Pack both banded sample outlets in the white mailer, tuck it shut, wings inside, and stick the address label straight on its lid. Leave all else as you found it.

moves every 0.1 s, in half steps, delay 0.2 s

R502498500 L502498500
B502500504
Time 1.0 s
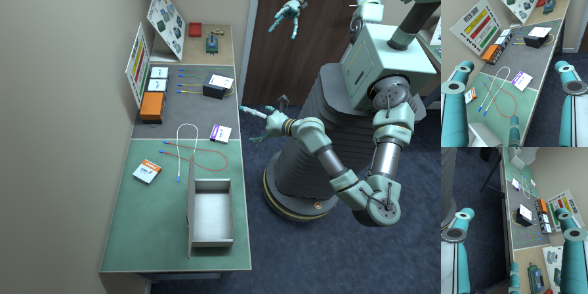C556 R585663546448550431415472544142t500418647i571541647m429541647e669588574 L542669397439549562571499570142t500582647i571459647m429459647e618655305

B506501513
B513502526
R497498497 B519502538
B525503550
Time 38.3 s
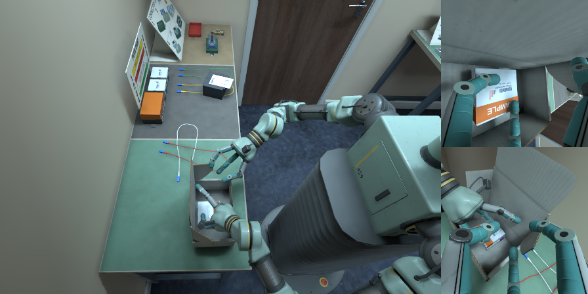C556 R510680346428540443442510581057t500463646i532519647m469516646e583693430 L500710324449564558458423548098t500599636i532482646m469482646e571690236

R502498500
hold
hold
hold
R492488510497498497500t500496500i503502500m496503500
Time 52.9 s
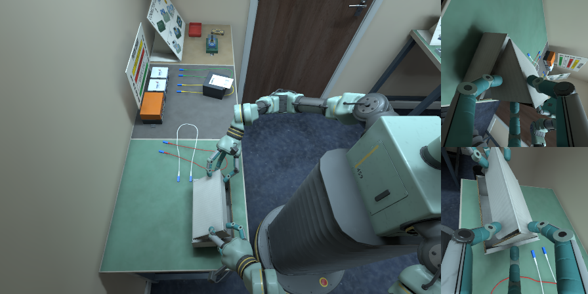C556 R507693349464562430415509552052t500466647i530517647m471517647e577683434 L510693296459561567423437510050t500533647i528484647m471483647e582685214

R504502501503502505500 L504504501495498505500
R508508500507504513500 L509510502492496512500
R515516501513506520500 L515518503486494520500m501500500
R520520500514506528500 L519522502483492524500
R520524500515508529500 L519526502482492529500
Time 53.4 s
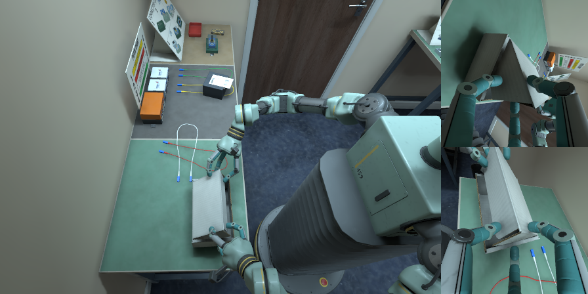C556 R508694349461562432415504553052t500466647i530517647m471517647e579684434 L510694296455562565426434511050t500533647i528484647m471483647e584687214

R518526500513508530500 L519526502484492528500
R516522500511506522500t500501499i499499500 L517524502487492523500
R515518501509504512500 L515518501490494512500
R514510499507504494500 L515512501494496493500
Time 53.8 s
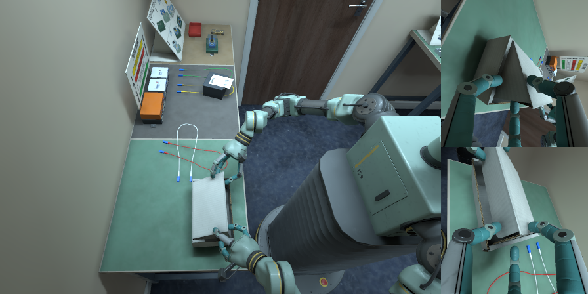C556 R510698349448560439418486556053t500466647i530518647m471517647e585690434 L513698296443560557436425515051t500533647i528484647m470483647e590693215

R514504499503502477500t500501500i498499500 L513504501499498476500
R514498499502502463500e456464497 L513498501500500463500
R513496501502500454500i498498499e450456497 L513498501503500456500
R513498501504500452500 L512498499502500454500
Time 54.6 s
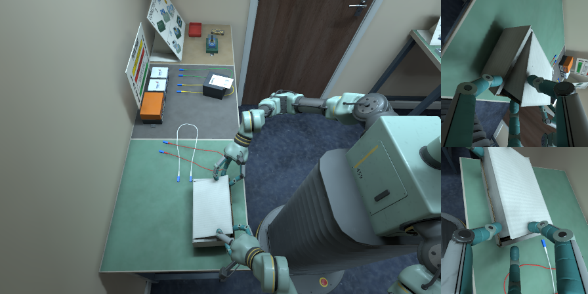C556 R515701350468576443419509557051t500467646i530517647m471517647e575681434 L517701297464575555416448515050t500533647i528484647m471483647e580682215

R510512500502500471500 L510512500500500473500
R508514500501500477500 L508514500501500477500t500502500
R506514501502500481500 L506514501500500482500i501500500
R506516499500500484500 L506514501500500484500
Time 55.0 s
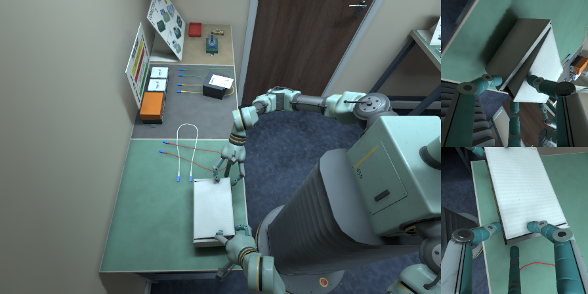C556 R517703350483581444422524558052t500466646i530516647m471517647e571677432 L519703297479581555407465515052t500534647i529483647m471483647e576679215

R506516499501500485500i497500499 L506514501501500485500
R504512499 L504510501
R504502501501498494500 L502502500501500494500
R503480505 L503480495t500498500
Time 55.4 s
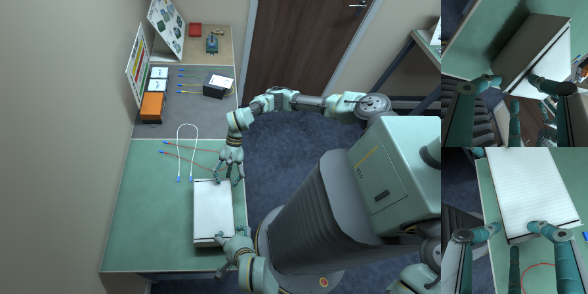C556 R517706350491582444424531558052t500466646i530516646m471517647e570676431 L520706297487582555404475515053t500535647i529483647m470483647e575678216

R503458512500500500500i498501500 L502458491t500498499
R504446534503504503500i500501501 L492442490505494493500t500499500
R509448557504510509500i502501501e522472542 L479442490509484484500
R514466591508516517500e551480564 L460454495516470472500
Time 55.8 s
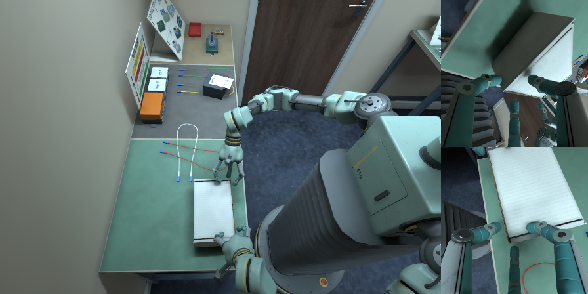C556 R518703351492583444425532557051t500466646i527516646m471517647e569673433 L520702296488582556404477515052t500534646i529483647m470483647e574675215

R520488616512520524500e582488580 L447468500520460461500
R522500634512524528500e602486590 L437480504525454455500
R523506640515526529500 L433484505526452453500
R523506640515526529500 L433484503526450453500
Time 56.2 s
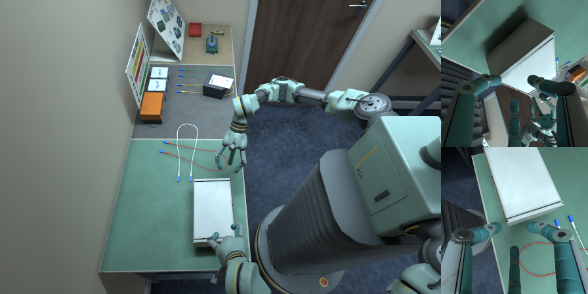C556 R519698367479584450428521566052t500466646i529517647m471517647e582670446 L513695295492579561400493496052t500534647i529483647m470483647e569670217

R523506638515526529500 L435484502526452453500
R523506638515526529500 L447486500522458462500
R523508638514526528500 L461490501516470472500
R523506638515526529500 L479492499509482484500
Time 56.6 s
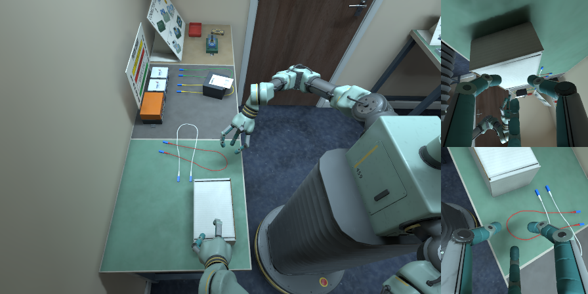C556 R522700391457582462437504578052t500466646i529517647m471517647e603662460 L501693296495570571408524470052t500534647i529483647m470483647e565668222

R523506638515524529500
R522504633515524529500
R520504627514522528500 L502498498
R521504620512522528500e538394504
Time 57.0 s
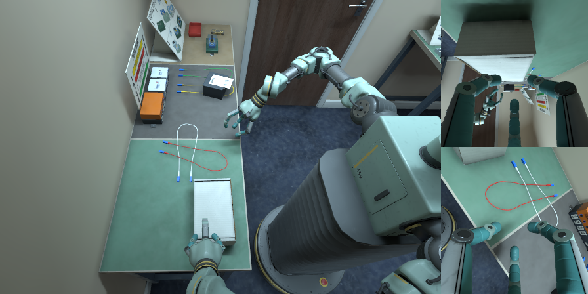C556 R525701416439576477451487586052t500466646i529517647m471517647e620641469 L497692297494567574414535462052t500534647i529483647m470483647e563667223

R521506620512520526500
R520504608512518524500
R519504592511516520500
R516504572508514517500
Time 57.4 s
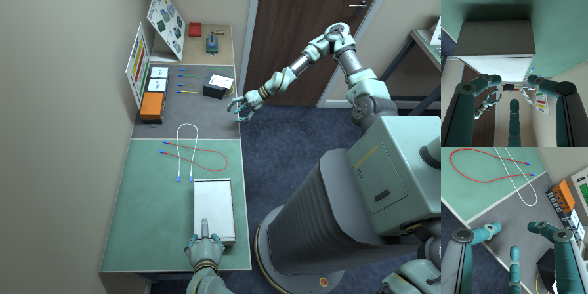C556 R527702437426567491466474590052t500466646i529517647m471517647e627626469 L497692297494567574414535462052t500534647i529483647m470483647e563667223

R514502562507512515500
R513502559507512513500
R510502555507512513500
R509502551505510511500
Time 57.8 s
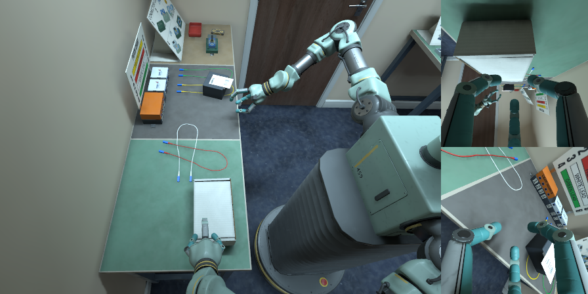C556 R530703451419559500476467591052t500466646i529517647m471517647e631626469 L497692297494567574414534462052t500534647i529483647m470483647e563668223

R509502549505510511500
R511502547505510511500
R511502547507510511500
R509502549507510511500
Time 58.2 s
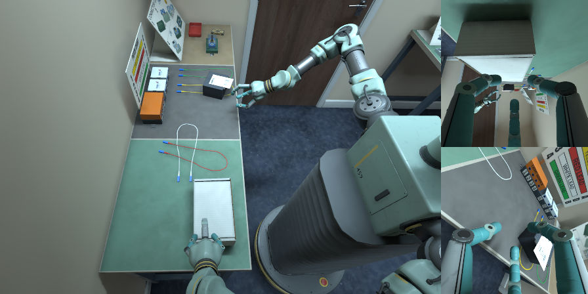C556 R531704460416554507484463591052t500466646i529517647m471517647e637631469 L497692297494567574414534462052t500534647i529483647m470483647e563668223

R509502557507510511500
R510502563507512513500
R511502567507512515500
R513504575508514517500
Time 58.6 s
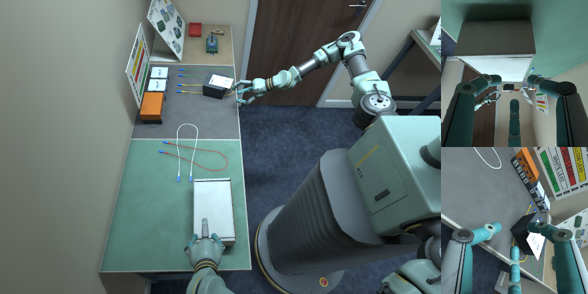C556 R532704470413548514492459591052t500466646i529517647m471517647e643639469 L497692297494567574414534462052t500534647i529483647m470483647e563668223

R515504587509516521500e541592481
R513506577508516519500e536592478
R509504551e522572481
R503500522
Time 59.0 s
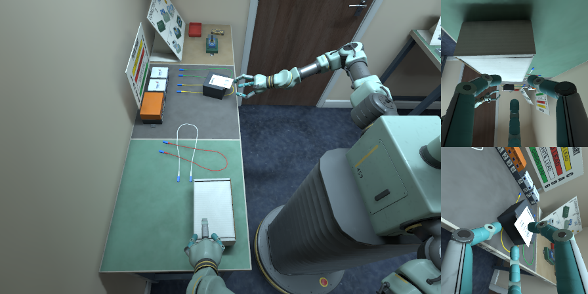C556 R534705484411538524504454589052t500466646i529517647m471517647e651652466 L497692297494567574414534462052t500534647i529483647m470483647e563667223

R501496506500502502500
hold
hold
hold
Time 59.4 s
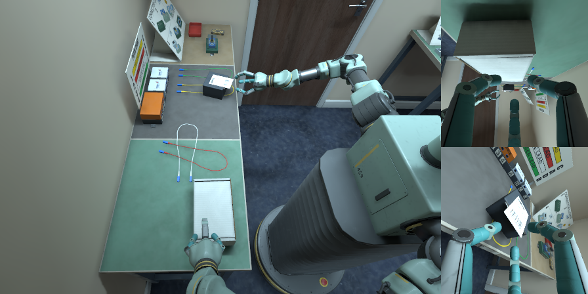C556 R534706489410534527508453588052t500466646i529517647m471517647e652657464 L497692297494567574414534462052t500534647i529483647m470483647e563667224

hold
hold
hold
R503494497
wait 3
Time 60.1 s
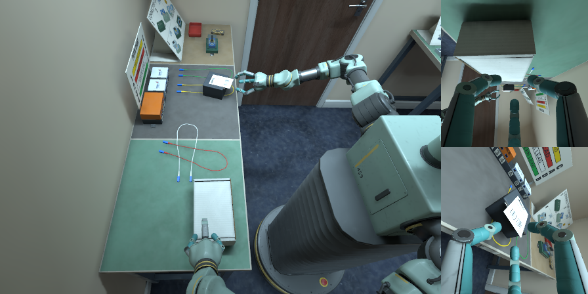C556 R535706489410534527509453588052t500466646i529517647m471517647e652657464 L497692297494567574414534462052t500534647i529483647m470483647e563667224

R498498500499500494500t500504500i496498500m504498500 Lt500496500i496502500m504502500
R490502502497500488500i496497500m504497500 Lt500488500i490506500m511506500
R479504505495500479500t500504500i496497500m504497500 Lt500492498i490506497m511506497
R468508505492500473500i496498499m503498499 Lt500498500i498501500m503501500
R462510502492500473500t500511497i486492495m513492495 Lt500498499i497502499m503502499
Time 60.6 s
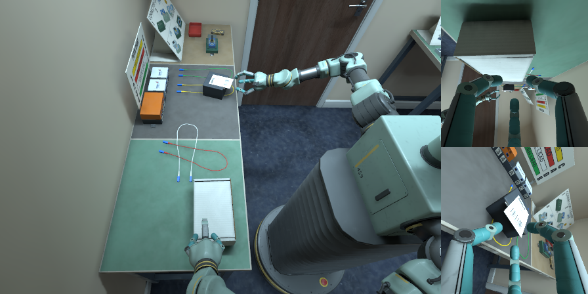C556 R534706489411538527507454588045t500469646i526515647m474515647e648651467 L497692297494567574414534462039t500527647i524486647m476486647e563667224

R458510503493500479500t500502500i496498499m504498499 Lt500487495i485509493m515509493
R464506504495500487500t500508497i490494496m511494496 Lt500498501i498501501m502501501
R470500505t500496502i507504503m494504503 Lt500496499i494503498m506504498
R484498502500500498500 Lt500489496i486508493m514508493
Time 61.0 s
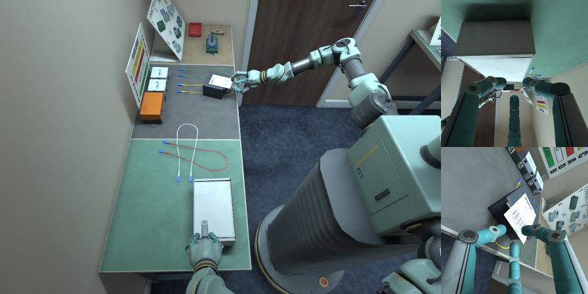C556 R527709491418551525500457590029t500475645i518511644m482510644e635641469 L497692297494567574414534462019t500519644i515492643m486492643e563667224

R492496500 Lt500502501i504498502m496498502
hold
Lt500509504
hold
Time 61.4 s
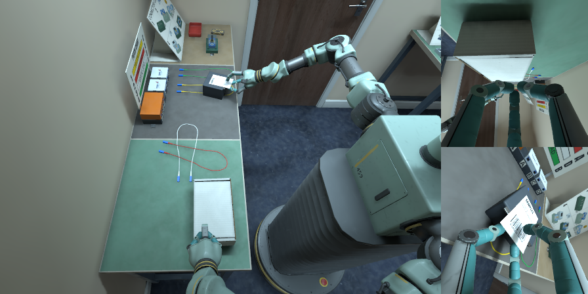C556 R524709491419553524499458591039t500473647i524514647m477514647e632640469 L497692297494567574414534462010t500516644i510494643m490495643e564667223

hold
Rt500505500i496497500m504497500
Rt500506500i495497500m505497500
hold
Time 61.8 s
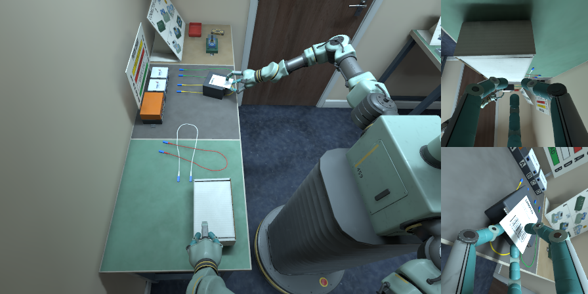C556 R524709491419553524499458591039t500473647i524514647m477514647e631640469 L497692297494567574414534462027t500522647i519489646m482490647e564667223

Rt500506500i495497500m505497500
Rt500506500i495497500m505497500
Ri495497500m505497500
Rt500506500i495497500m505497500
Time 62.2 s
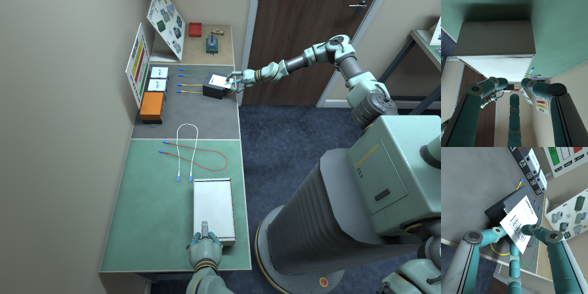C556 R524709491419553524499458591024t500481647i518510647m483510647e632640469 L497692297494567574414534462027t500522647i519489646m482490647e563667223

Rt500505500i495497500m505497500
Rt500506500i495497500m505497500
Rt500506500i494497500m505497500
Rt500506499i494497499m506497499
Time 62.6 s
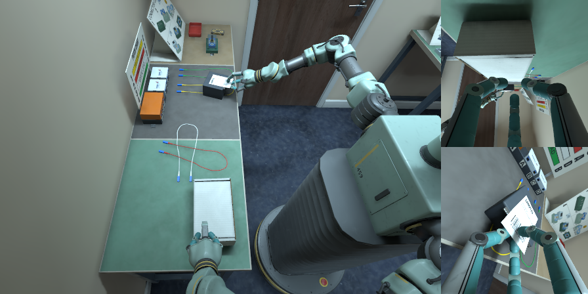C556 R524709491419553524499458591011t500487647i512507647m488507647e632640469 L497692297494567574414534462027t500522647i519489646m482490647e563667223

Rt500506499i498499499m506497499
Rt500500499m505497500
Rt500503499i494496497m503498498
Rt500506497i490494495m506496495
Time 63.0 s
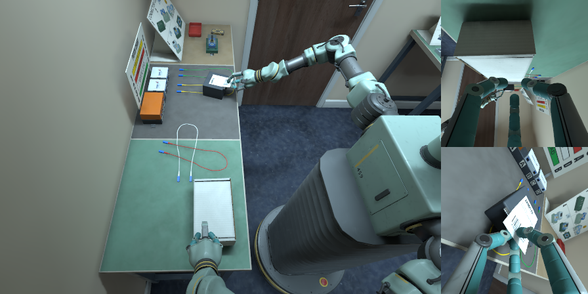C556 R524709491419553524499457591003t500492647i511507648m493504647e632640469 L497692297494567574414534462027t500522647i519489646m482490647e563667223

hold
Rt500505498m505497497
Rt500505497m506497496
Ri491494495
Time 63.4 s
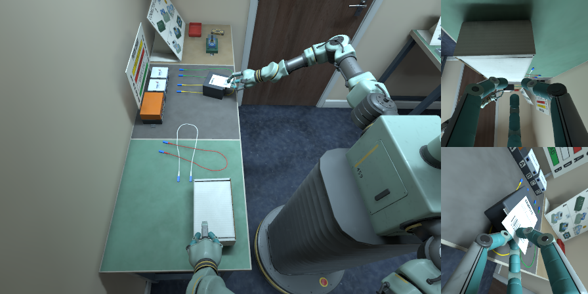C556 R524709491419553524499457590001t500493647i510506647m494504646e631640469 L497692297494567574414534462027t500522647i519489646m482490647e563667223

Rm506496496
hold
hold
R504494499
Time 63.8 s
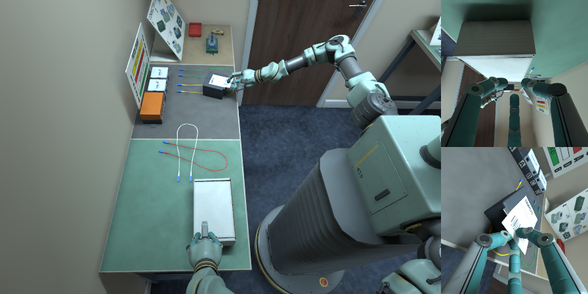C556 R524709491419553524499457590001t500493646i510506647m494504646e631640469 L497692297494567574414534462027t500522647i519489646m482490647e563667223

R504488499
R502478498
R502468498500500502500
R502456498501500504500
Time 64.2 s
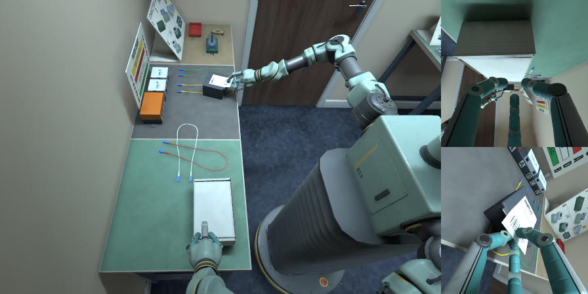C556 R523708491419553524499458591001t500493646i509505647m494504646e632640469 L497692297494567574414535462027t500522647i519489646m482490647e564667223

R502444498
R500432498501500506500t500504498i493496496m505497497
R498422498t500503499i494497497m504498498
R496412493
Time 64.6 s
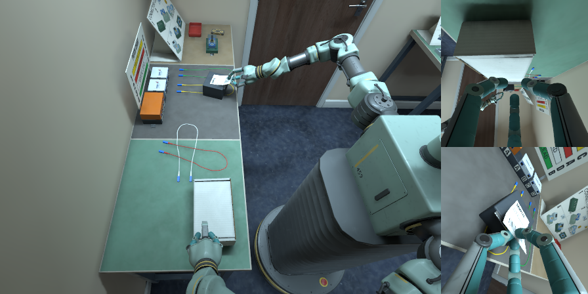C556 R524700492418551525500457590000t500493646i508504646m494503646e635638469 L497692297494567574414534462027t500522647i519489646m482490647e564667223

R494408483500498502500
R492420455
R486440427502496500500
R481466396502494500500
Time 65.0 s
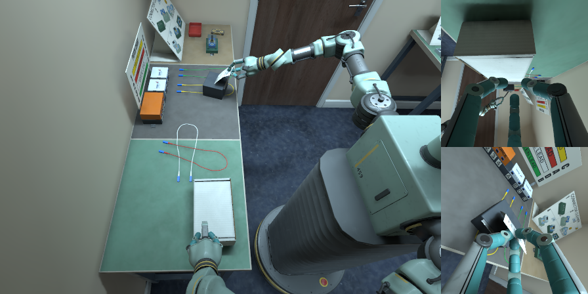C556 R522686489417550524501457590000t500493646i508505647m494503646e639634469 L497692297494567574414535462027t500522647i519489646m482490647e563667223

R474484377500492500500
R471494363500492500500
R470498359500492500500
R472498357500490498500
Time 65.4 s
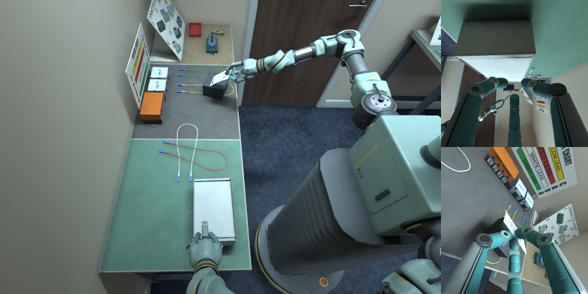C556 R518683470416550521497457590000t500493646i508505647m494503646e635635469 L497692297494567574414534462027t500522647i519489646m482490647e563667223

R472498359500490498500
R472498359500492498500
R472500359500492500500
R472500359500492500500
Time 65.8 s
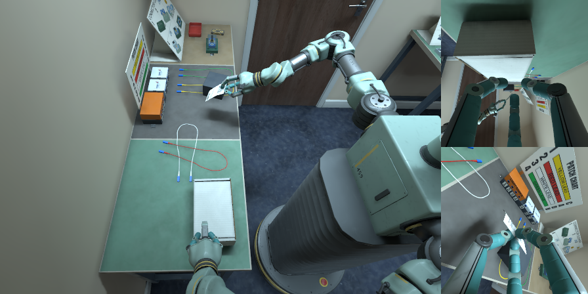C556 R513683446416551517492457590000t500493646i508505647m494503646e623636469 L497692297494567574414534462027t500522647i519489646m482490647e563667223

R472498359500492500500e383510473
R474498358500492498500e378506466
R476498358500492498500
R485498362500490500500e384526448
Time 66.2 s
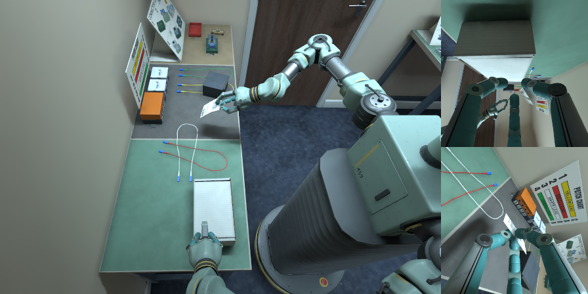C556 R507683422415552513487457589000t500493646i508505647m494503646e604638465 L497692297494567574414534462027t500522647i519489646m482490647e564667224

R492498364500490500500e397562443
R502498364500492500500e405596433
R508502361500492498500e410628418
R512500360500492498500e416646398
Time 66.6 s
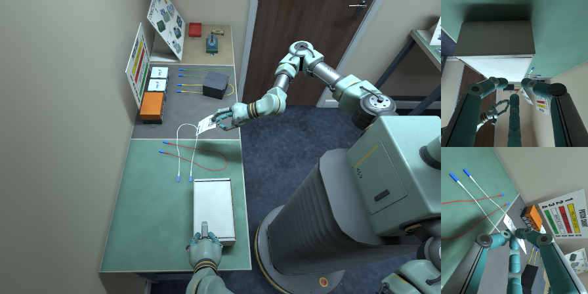C556 R505684399415552508482457588000t500493646i508505647m494503646e586646457 L497692297494567574414534462027t500522647i519489646m482490647e563667223

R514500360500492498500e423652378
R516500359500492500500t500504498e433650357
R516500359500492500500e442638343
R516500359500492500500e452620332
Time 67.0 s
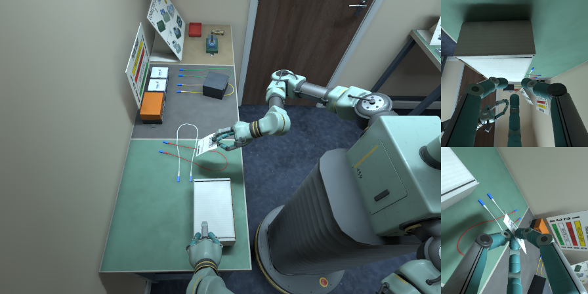C556 R506684374416554504477458588000t500493646i508505647m494503646e572671438 L497692297494567574414534462027t500522647i519489646m482490647e563667223

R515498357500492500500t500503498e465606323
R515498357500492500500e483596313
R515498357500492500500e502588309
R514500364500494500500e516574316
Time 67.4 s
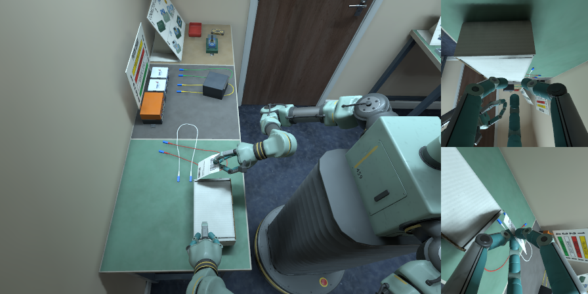C556 R508685350416554499472458586000t500493646i508505646m494503646e566691408 L497692296494567574414535462027t500522647i519489646m482490647e563668223

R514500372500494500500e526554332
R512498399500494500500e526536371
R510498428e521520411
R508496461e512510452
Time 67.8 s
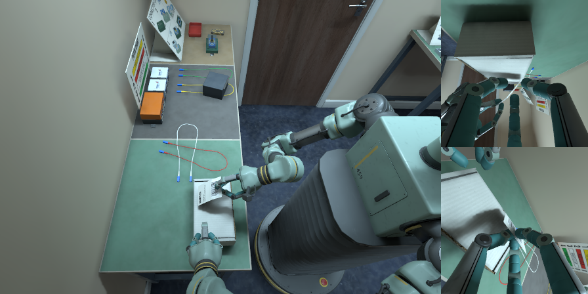C556 R510685328416555496469458585000t500493646i508505646m494503646e570702379 L497692296494567574414535462027t500522647i519489646m482490647e564667223

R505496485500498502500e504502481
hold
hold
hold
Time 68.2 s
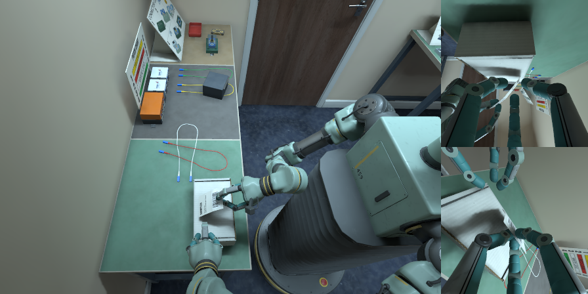C556 R511685323416554495468458585000t500493646i508505646m494503646e572704372 L497692296494567574414535462027t500522647i519489646m482490647e563667223

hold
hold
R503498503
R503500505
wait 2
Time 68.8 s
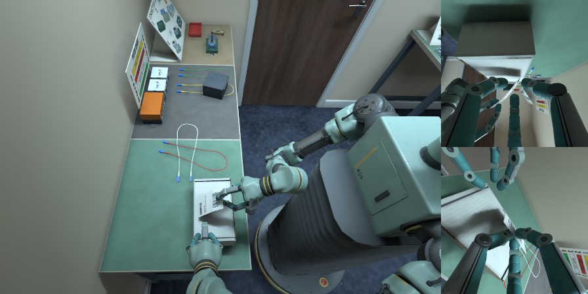C556 R511685323416554495468458585000t500493646i508505646m494503646e572704372 L497692296494567574414535462027t500522647i519489646m482490647e564667223

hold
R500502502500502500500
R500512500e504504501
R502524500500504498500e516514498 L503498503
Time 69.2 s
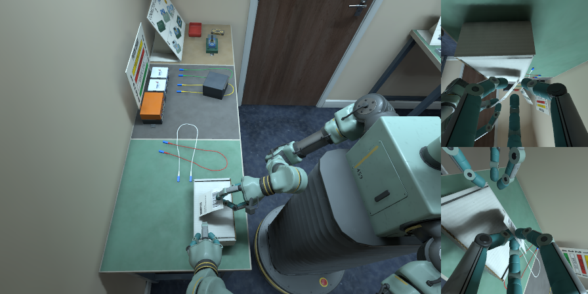C556 R511686323416554495468458585000t500493646i508505646m494503646e572704373 L497692296494567574414535462027t500522647i519489646m482490647e564667223

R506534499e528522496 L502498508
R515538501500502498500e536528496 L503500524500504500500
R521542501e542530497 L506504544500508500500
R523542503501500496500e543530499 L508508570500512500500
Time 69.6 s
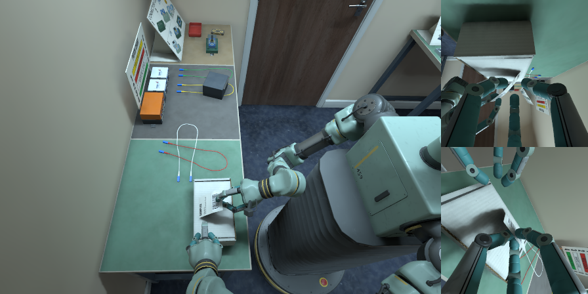C556 R511691322417555497469458585000t500493646i508505646m494503646e576708372 L497692297494567574414535462027t500522647i519489646m482490647e563668224

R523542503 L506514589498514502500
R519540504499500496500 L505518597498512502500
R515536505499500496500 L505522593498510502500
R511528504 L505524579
